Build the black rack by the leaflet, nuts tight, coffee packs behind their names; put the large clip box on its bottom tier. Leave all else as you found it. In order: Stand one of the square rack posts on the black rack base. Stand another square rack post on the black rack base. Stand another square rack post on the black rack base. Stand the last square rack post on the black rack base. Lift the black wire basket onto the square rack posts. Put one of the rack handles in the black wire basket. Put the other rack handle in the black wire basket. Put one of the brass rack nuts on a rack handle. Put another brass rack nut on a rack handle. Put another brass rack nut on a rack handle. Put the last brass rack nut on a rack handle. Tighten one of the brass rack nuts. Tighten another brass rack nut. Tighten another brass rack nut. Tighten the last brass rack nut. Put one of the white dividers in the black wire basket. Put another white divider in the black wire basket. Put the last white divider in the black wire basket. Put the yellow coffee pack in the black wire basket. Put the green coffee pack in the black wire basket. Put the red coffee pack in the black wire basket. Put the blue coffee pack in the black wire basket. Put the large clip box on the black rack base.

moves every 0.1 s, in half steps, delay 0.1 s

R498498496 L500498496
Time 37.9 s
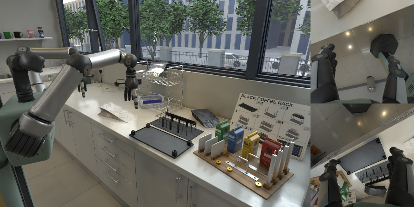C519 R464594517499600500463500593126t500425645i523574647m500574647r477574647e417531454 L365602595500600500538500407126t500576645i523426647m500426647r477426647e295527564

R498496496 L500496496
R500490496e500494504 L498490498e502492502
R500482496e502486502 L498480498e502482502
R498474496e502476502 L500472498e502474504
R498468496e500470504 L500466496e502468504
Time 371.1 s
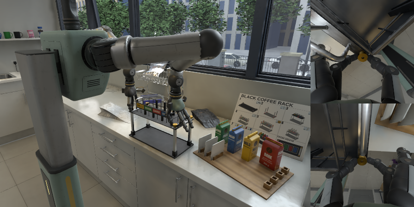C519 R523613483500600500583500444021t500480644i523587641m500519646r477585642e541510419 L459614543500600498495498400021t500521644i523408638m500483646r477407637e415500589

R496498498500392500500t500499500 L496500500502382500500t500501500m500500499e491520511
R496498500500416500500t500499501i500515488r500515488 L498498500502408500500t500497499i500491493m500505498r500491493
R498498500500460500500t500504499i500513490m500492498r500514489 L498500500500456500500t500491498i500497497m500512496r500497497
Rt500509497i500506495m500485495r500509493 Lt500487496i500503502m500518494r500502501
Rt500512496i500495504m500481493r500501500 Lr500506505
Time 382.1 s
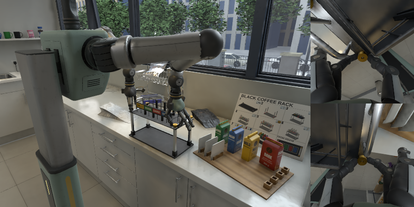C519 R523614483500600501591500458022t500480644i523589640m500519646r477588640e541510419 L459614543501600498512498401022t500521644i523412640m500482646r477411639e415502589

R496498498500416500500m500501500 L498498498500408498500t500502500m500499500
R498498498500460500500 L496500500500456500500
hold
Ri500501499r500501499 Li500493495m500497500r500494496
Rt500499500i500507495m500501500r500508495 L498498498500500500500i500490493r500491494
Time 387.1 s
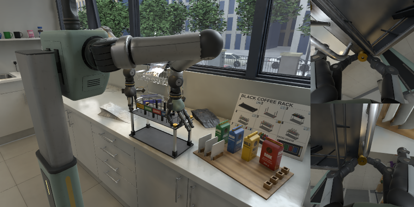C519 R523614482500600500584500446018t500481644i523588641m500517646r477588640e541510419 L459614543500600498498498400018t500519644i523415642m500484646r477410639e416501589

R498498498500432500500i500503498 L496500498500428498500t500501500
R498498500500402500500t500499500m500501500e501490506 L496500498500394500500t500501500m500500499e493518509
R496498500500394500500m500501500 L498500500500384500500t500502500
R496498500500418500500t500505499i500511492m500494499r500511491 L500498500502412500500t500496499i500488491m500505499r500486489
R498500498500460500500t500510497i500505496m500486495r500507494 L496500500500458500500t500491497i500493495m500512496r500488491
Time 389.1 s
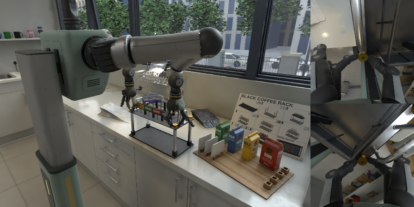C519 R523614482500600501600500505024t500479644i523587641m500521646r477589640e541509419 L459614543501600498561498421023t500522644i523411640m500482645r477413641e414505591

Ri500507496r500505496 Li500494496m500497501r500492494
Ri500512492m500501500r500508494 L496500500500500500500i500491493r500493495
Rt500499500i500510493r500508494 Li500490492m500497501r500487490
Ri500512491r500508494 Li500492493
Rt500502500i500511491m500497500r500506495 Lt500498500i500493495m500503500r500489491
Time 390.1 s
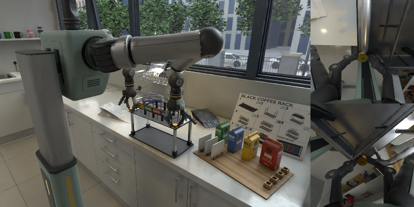C519 R523614482500600501599500515022t500479644i523601630m500519646r477601631e541509419 L459614543502600499569498427022t500522645i523397629m500482646r477399630e414505591

Rt500507498i500494505m500487496r500494505 Lt500488496m500518493r500506505
Rt500505499m500491497 Lt500489496i500506505m500516493r500507505
R496498498500524500500t500506499i500494505m500490497r500494505 L498498500500526498500t500488496i500506505m500517494r500507505
R496498498500568500500i500494505r500494505e500500504 L498498500500574500500i500506505r500507505
R496498498500598500500t500506498i500493505r500493505 L498498498498606500500i500507505r500507504
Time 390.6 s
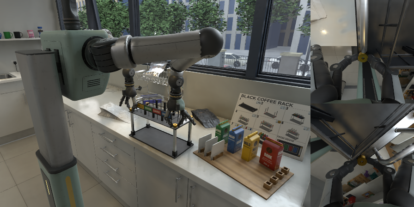C519 R523614482500600501600500508020t500480644i523596634m500517646r477597634e541509419 L459615543502600499563498422018t500520644i523404635m500485645r477407637e414505591

R498498500500608500500t500507498m500489496 L498498498498616500500r500507504e507474491
R498498500500584500500t500503499i500499500m500494498r500499501 L496498498500592500500t500494498i500501500m500509497r500501501
R496498500500538500500t500499500i500505497m500499500r500505497 L500498498500544500500t500501500i500496497m500501500r500495497
R498498500500484500500m500501500 L504498498500484498500m500500499
R498500500500432500500t500499500 L504498498500426498500t500502500i500498499
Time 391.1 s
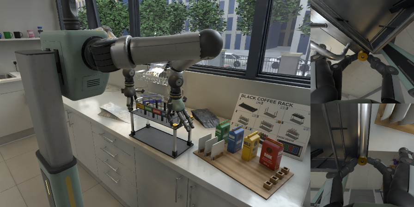C519 R522614482500600500579500438020t500480644i523591638m500518646r477592638e541510419 L458615543499600498487498401019t500520644i523410639m500483647r477411640e416500588

R498500500500402500500t500499500m500501500e501490506 L500500498500394498500i500499500m500501499
R498498500500394500500t500498500 L496500500500384498500t500502500i500499500m500500499
R496496498500420500500t500502500i500507494m500495499r500509493 L496498498500412498500t500496499i500492493m500506498r500490492
R496498498500460500500t500507498i500504497m500489496r500506495 L496498498500456500500t500491498i500495496m500513496r500495496
Rt500511497i500499500m500482494r500502498 Lt500487496i500500499m500519493r500502501
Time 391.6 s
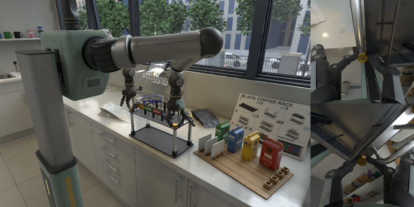C519 R523614482499600500599501510025t500478645i523596635m500520647r477594636e541509419 L459615543502600498565498424022t500522644i523406636m500482646r477407637e414505591

Rt500512496i500494505m500479492r500496503 Li500506505
R496498502502524500500r500495504 L496500500500526500500m500518493r500507505
R494496503502568500500i500493505r500497502 L496498500500574500500i500507505r500507504e509484491
R496496502500598500500t500509497m500483493r500498501 L498498500500606500500r500507504
R496498502500608500500t500508497m500486494r500498501e501500508 L498500500498616500500i500503502r500507504
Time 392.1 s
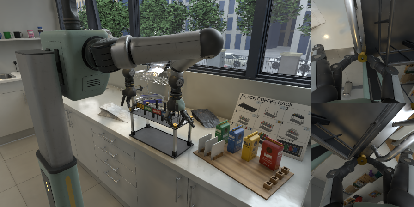C519 R523614482500600501600500492019t500481644i523593637m500517646r477591639e541509419 L459614543501600498548498412018t500519644i523408638m500484646r477410639e414504590

R496498502500586498500t500504499i500501499m500493498r500500501 L496498500498590500500t500495498i500499499m500509497r500501501
R498496504500542498500t500501500i500504498m500500501r500501500 L496498500500542500500t500501500i500497498m500501500r500496498
R500496504502488500500t500499500m500501500r500501499 L496500498500484500500m500499500
R500498504502436500500m500501500 L496500498500428500500
R498498502500404500500t500499499m500501499 L496500500500394498500t500501500m500499500e489516509
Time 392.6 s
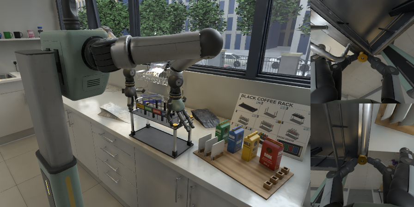C519 R522614482500600500581500441020t500481645i523591638m500518647r477590639e541509419 L459614543500600498490498401020t500521644i523410639m500483646r477413640e416501589

R498498500500394500500t500499500r500501500 L496500500502384498500
R496498500500416500500t500504499i500508493m500493498r500511491 L498498500502408500500t500496499i500490492m500506498r500488491
R496498498500462500500t500509498i500505496m500485495r500506496 L498498500500458500500t500491498i500495496m500513496r500493495
Rt500513496i500499500m500478492r500499500 L498498500t500487496i500501500m500518493r500501501
R496498502i500494505r500493505 Li500506505
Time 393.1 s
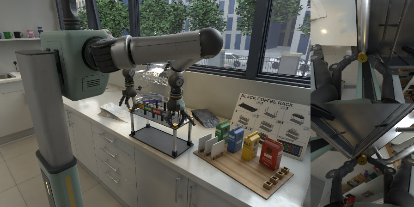C519 R523614482500600500599500515022t500480644i523597634m500520647r477597634e541509419 L459615543502600499569498427019t500521644i523403634m500483646r477404634e414505591

R496498504500524500500e501494508 L498498500500528500500i500507505m500518493r500507505
R496498502500568500500t500510497i500493504m500483494r500493504 L498498500500574500500t500489496i500507504r500507504
R496498502502600500500t500509497i500496503m500485495r500493504 L498498500500606500500i500504502r500506504
R496498502502608498500t500508497i500497502m500486495r500493504 L496498500498614500500r500507504
R498498504500586498500t500504499i500501500m500493498r500499501 L496498500498590500500t500494498i500496498m500509497r500501501e509480489
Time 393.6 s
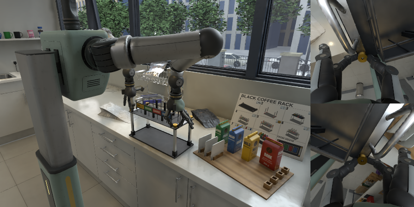C519 R522614482500600500596501472018t500481644i523589640m500517646r477587640e541509419 L459615543501600498527498404018t500520644i523415643m500484645r477413641e415503590

R500498504500542500500t500501500i500501499m500501500r500504498 L496498500500542500500t500499500m500501500r500497498
R498498502500488500500t500500499 L498498500500484500500t500501500m500499500
R498498500500434500500t500499500m500501500e500490504 L496498500500428500500
R498498500500404500500i500504497m500501500 L496500500500396498500t500501500m500499500
R496498500500396500500t500499500i500505497 L496500500502386498500i500501500
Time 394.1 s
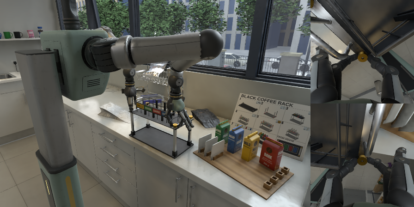C519 R523614482500600500591500459022t500479645i523587641m500519646r477589640e541510419 L459614543500600498513498401021t500521645i523412640m500482646r477412640e415501589

R496498500500418500500t500504499i500515488m500493498r500513490 L498500498500410500500t500496499i500487490m500506498r500487490
R498498498500458500500t500509497i500511491m500485495r500507495 L498500500500454500500t500490497i500491493m500513495r500492494
Rt500510497i500505496m500483494r500500499 Lt500487496i500498498m500519493r500501500
Ri500493505m500482494r500493505 Lt500488496i500505503
R494498503500526500500t500510497i500494505 L496498500500528500500i500507505
